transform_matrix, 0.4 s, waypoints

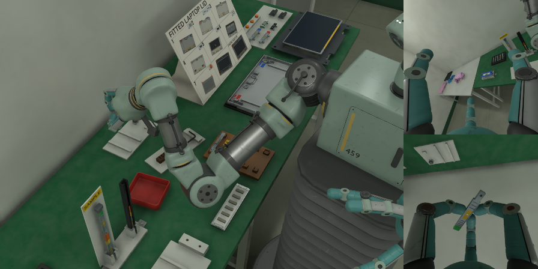R 356 -602 1060, 2 -71 -71, 87 -34 36, 13, tips 0 -18 131, 12 6 131, -9 6 132. L 431 55 1254, 61 -79 -11, -78 -56 -28, 142, tips 0 82 147, 71 -41 147, -71 -41 147. Base. Camera 894 128 1881, -54 -44 -72, -63 78 0
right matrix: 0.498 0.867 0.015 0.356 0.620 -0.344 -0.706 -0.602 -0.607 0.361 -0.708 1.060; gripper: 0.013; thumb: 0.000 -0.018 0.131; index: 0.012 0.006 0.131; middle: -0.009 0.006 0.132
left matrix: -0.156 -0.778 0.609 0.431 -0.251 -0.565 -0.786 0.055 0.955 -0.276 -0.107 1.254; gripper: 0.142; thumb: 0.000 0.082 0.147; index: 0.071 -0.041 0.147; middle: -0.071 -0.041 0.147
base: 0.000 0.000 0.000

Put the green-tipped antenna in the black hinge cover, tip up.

right matrix: 0.181 0.983 0.033 0.429 0.378 -0.039 -0.925 -0.522 -0.908 0.180 -0.379 1.085; gripper: 0.000; thumb: 0.000 -0.012 0.128; index: 0.013 0.003 0.130; middle: -0.007 0.001 0.129
left matrix: -0.157 -0.778 0.609 0.431 -0.251 -0.564 -0.786 0.055 0.955 -0.277 -0.107 1.255
